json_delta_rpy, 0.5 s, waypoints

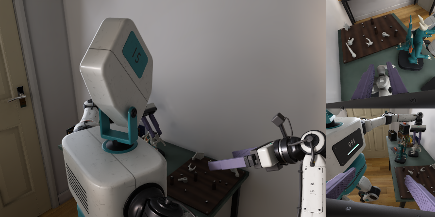R 335 -161 1072, -28 83 -48, 96 22 -18, 128. L 478 449 868, 6 -73 -68, -100 -7 -1, 32. Camera -231 -671 1533, 52 77 -37, 83 -56 -1

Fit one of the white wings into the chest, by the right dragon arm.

{"right": {"position": {"x": 0.1, "y": 0.0, "z": 0.0}}, "left": {"position": {"x": 26.2, "y": -44.4, "z": 46.0}, "rotation": {"roll": 8.2, "pitch": -0.4, "yaw": -3.8}}}
